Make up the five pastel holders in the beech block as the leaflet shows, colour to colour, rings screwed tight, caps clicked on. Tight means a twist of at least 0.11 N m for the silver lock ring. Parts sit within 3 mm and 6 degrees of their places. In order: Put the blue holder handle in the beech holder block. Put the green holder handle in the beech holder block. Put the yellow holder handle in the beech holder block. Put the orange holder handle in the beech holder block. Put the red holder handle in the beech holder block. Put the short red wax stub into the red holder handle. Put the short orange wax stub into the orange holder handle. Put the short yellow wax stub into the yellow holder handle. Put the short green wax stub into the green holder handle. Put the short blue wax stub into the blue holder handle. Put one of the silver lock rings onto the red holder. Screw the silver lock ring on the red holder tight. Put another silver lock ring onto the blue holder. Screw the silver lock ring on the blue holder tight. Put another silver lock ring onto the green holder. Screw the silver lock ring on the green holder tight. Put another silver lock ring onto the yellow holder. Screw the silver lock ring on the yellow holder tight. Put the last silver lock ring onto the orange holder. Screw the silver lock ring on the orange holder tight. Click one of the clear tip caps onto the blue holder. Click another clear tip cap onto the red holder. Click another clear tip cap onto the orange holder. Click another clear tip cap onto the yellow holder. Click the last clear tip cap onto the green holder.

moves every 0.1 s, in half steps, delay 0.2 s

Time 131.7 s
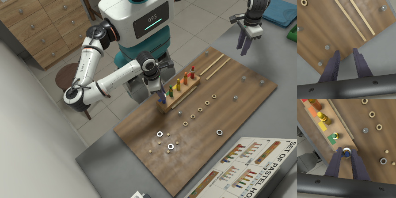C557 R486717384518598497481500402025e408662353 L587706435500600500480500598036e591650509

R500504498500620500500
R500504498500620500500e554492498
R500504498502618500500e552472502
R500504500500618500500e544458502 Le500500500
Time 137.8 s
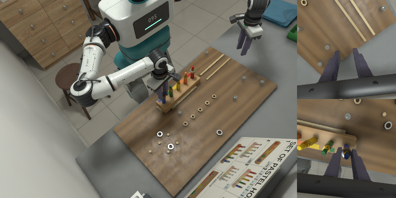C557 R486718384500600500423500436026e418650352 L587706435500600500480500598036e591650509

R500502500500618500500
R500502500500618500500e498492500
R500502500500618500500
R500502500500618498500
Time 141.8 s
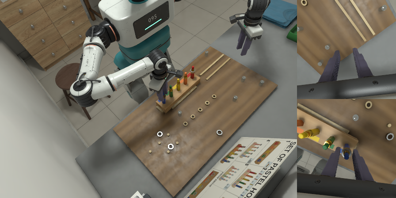C557 R486718384500600500462500407034e417651352 L587706435500600500480500598036e591650509

R500500500500446500500
R500500500500482500500
hold
hold
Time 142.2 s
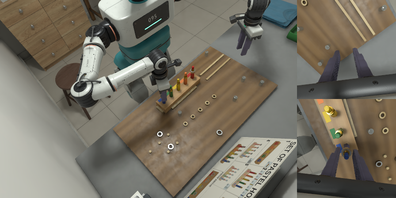C557 R486718384500600500526500403034e418652352 L587706434500600500480500598036e591650509

hold
hold
hold
hold
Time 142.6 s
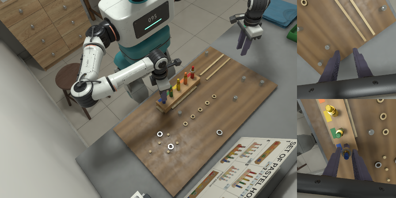C557 R486718384500600500527500404026e417652352 L587706435500600500480500598036e591650509

hold
R500500500500550500500
R500500500500598500500e502490502
R500500500500616500500
R500500500500618500500
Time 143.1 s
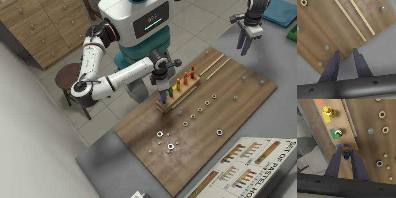C557 R486718384500600500512500401026e417652352 L587706435500600500480500598036e591650509

R500500500500618500500
R500500500500618500500
R500500500500618500500e500494500
R500500500500618500500
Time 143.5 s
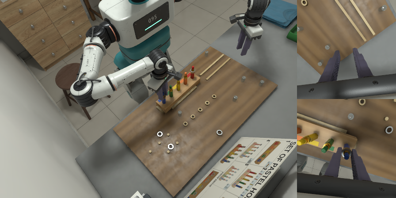C557 R486718384500600500431500428026e418651352 L587706434500600500480500598036e591650509

R500500500500618498500
R500500500500618498500e496496500
R502500500500618500500
R502500500500618500500
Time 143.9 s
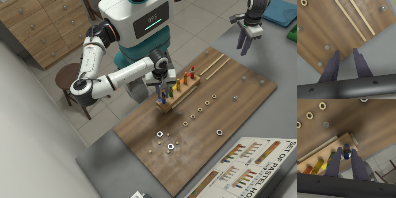C557 R486718384500600500400500509026e418650352 L587706434500600500480500598036e591650509

R500500500500618498500e494492500
R500500500500618498500
R500500500500618500500
R502500500500618500500
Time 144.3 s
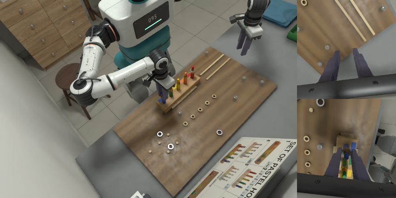C557 R486718384500600500454500589026e418648352 L587706435500600500480500598036e591650509

R500500500500618500500e500488502
R500500500498618500500
R500500500498618500500
R500500500500614500500
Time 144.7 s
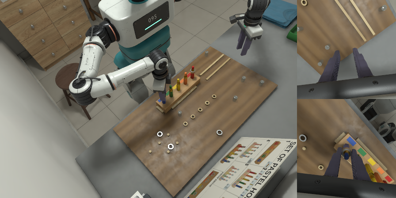C557 R486718384500600501530500595026e418647353 L587706435500600500480500598036e591650509

R500500498500596500500
R500500500500572500510
R500500500500540500509
hold
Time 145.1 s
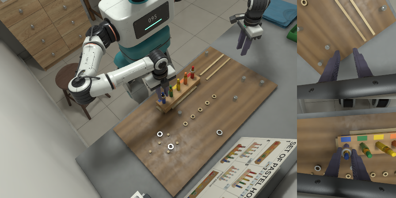C557 R486718384500600500590500543026e417647353 L587706435500600500480500598036e591650509

hold
hold
hold
R500500500498492500500
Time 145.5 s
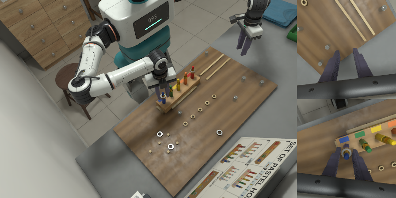C557 R486718384500600500597500526036e417647353 L587706435500600500480500598036e591650509

R500500500498454500500e502498500
R500500500500412500500
R500500500502392500500
R500502500500388500500e500502500
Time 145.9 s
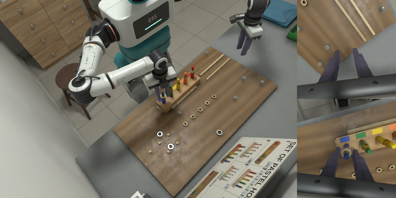C557 R486718384500600499592500540035e418647353 L587706434500600500480500598036e591650509

R500500500500388500500
R500500500500388500500
R500500500500388500500
R500500500500388500500
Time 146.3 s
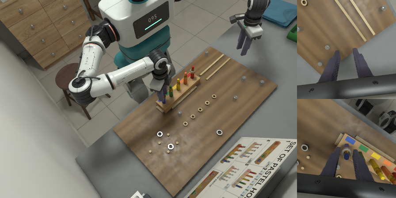C557 R486718384500600500532500595035e418647352 L587706435500600500480500598036e591650509

R500500500500388500500e500502500
R500500500500388500500
R500500500500388500500
R500500500500388500500
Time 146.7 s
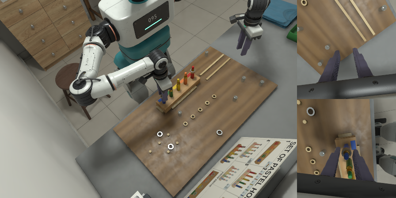C557 R486718384500600500441500581035e418649352 L587706435500600500480500598036e591650509

R500500500500388500500e500502500
R500500500500388500500
R500500500500388500500
R500500500500388500500e504500502
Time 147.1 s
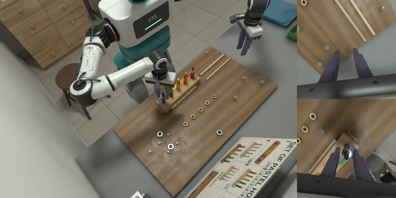C557 R486718384500600500400500509035e417650352 L587706434500600500480500598036e591650509

R500500500500388500500
R500500500500388500500
R500500500500396500500
R500500498498410500484
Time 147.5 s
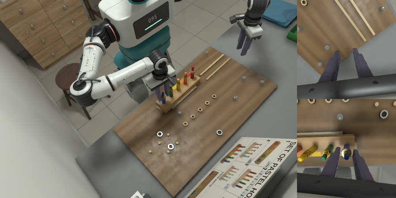C557 R486718384500600500428500431035e417651352 L587706435500600500480500598036e591650509

R500500500498446500500
R500500502500482500500
R500500500
hold
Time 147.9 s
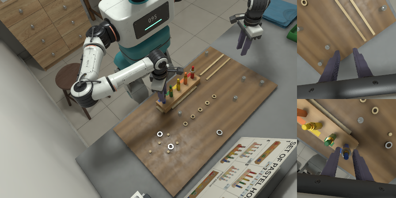C557 R486718384500600500472500404035e418652352 L587706434500600500480500598036e591650509

R500500500500500500500
Re500494500
hold
hold
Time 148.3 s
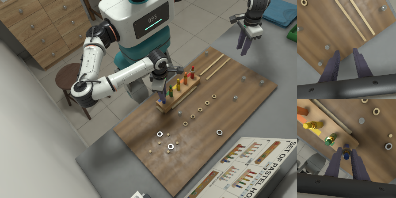C557 R486718384500600500473500404025e417652352 L587706435500600500480500598036e591650509

hold
hold
R500500500500546500500
R500500500500592500500
R500500500500606500500e500496500
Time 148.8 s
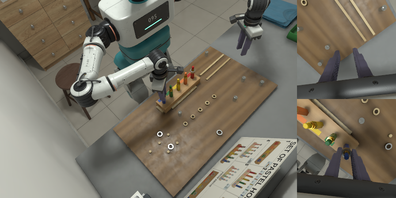C557 R486718384500600500473500404025e417651352 L587706435500600500480500598036e591650509

R500500500500608500500
R500502500500608500500
R500502500500608500500e498490500
R500502500502608500500
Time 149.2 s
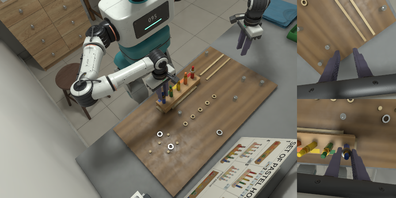C557 R486718384500600499410500457025e418651352 L587706435500600500480500598036e591650509

R500502500500608500500
R500502500500610500500
R500502500500610498500
R500502500500608498500e496496500
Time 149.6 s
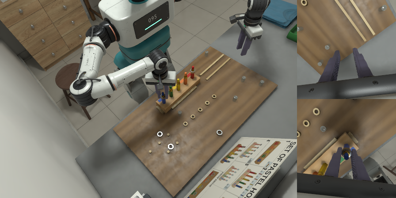C557 R486718384500600500404500526025e418650352 L587706435500600500480500598036e591650509

R502502500500608500500
R502502500500608500500
R500502500500608500500e498494500
R500502500500608498500
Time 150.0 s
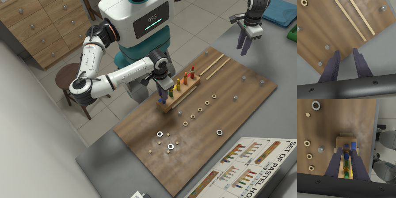C557 R486718384500600500454500589025e418649352 L587706435500600500480500598036e591650509

R500502500500608498500
R502502500500608500500
R502502500500610500500e504492502
R500502500500610500500
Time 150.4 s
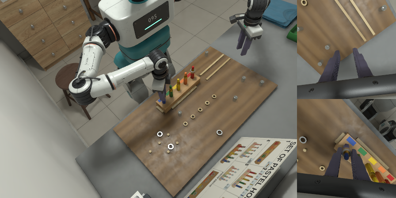C557 R486718384500600500533500594025e417648352 L587706435500600500480500598036e591650509

R500502500500606500500
R500502498500596500500
R500502500500582500500e498494500
R500502500500566500500
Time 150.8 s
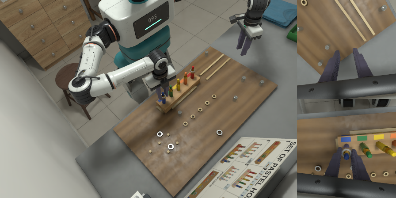C557 R486718384500600500592500540025e418647353 L587706435500600500480500598036e591650509

R500502500500552500500
R500502498500546500500
R500502498500544500500
R500502500500546500500
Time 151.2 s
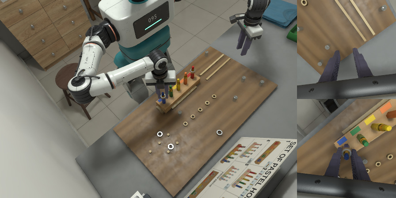C557 R486718384500600500599500485025e417646353 L587706435500600500480500598036e591650509

R500502500500544500500
R500502500500530500500
R500500498500516500500
R500500498500510500500
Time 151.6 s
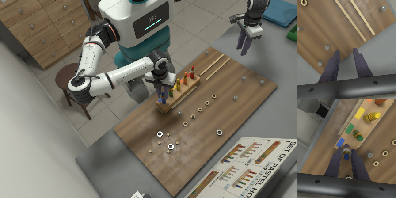C557 R486718384500600500590500456026e417646353 L587706435500600500480500598036e591650509

R500500498500508500500
R500500498500508500500
R500500498500508500500
hold
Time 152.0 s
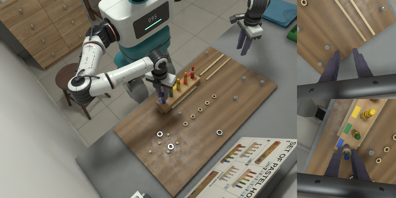C557 R486718384500600500587500451026e417646353 L587706435500600500480500598036e591650509

hold
R500500500500504500510
hold
hold
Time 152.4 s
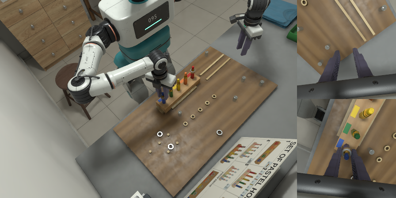C557 R486718384500600500586500449026e417646353 L587706435500600500480500598036e591650509

hold
R500498500
R500480500e502482504
R502458498498496500500
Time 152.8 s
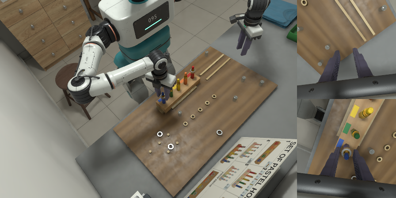C557 R486718384500600500585500448036e417646353 L587706434500600500480500598036e591650509

R501442490500482500500
R502436478500464500500
R503454462500442502500
R504480452500422502504
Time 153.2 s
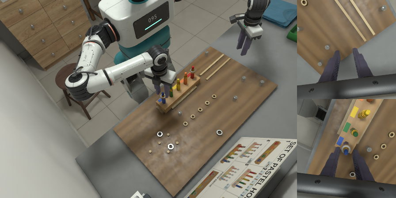C557 R486709382500600500590500456036e416640354 L587706435500600500480500598036e591650509

R506502445500412500500
R506518443500408500500
R503528442500406500500e490520497
R505534441498406498500e494516498
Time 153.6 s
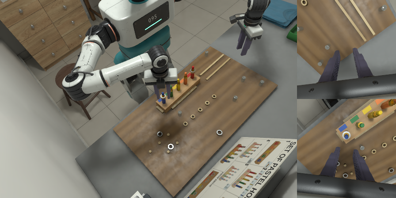C557 R487705371500600500599500513040e414644353 L587706434500600500480500598036e591650509

R505536441498406498500
R505538441500406500500
R505536441500406500500
R505536441498406498500
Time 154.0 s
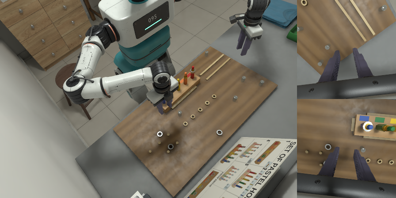C557 R488712358500600500566500575040e413648353 L587706435500600500480500598036e591650509

R505536441498406498500
R505538441498406500500
R506538443500406500500
R506540443500406498500e514514499
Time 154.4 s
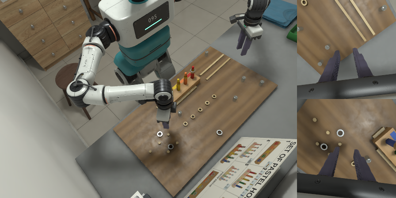C557 R489720347500600500510500599040e414652352 L587706435500600500480500598036e591650509

R506540443498408498500e514512499
R506540447498416498500e518512499
R505536459498434500500e516514501
R502530472498454500500
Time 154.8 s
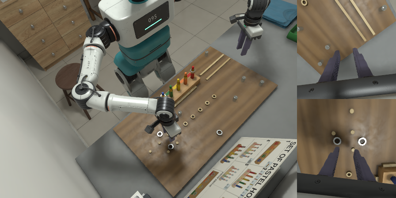C557 R490729333500600500437500578040e418656352 L587706435500600500480500598036e591650509

R501520484500474500500
R501514492500488500500
hold
hold
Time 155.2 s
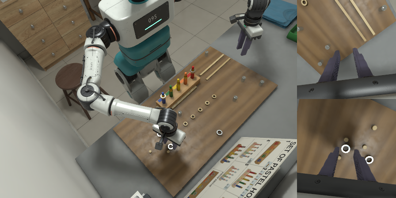C557 R490735328500600500417499556040e420658352 L587706434500600500480500598036e591650509

hold
hold
R500516500
R500528498
